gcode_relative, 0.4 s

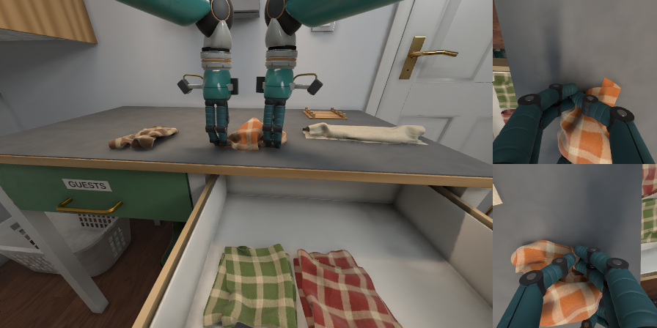R 586 -22 197, -1 1 -100, -98 20 1, 0, tips 0 -8 147, 12 7 148, -12 6 149. L 579 101 195, -1 0 -100, 100 -3 -1, 0, tips 0 4 141, 12 -5 144, -12 -6 144. Base. Head 5 28. Camera 189 8 340, 88 8 -47, 9 -100 0

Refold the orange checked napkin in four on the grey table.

T1 G91 G1 X-0.4 Y-1.2 Z12.1 A0.0 B0.0 C0.2 S0.0
T1 M100 (thumb) 0.0 25.9 -15.7
T1 M100 (index) 0.0 -17.7 -10.9
T1 M100 (middle) 0.0 -17.8 -11.6
T2 G91 G1 X-0.4 Y1.0 Z12.2
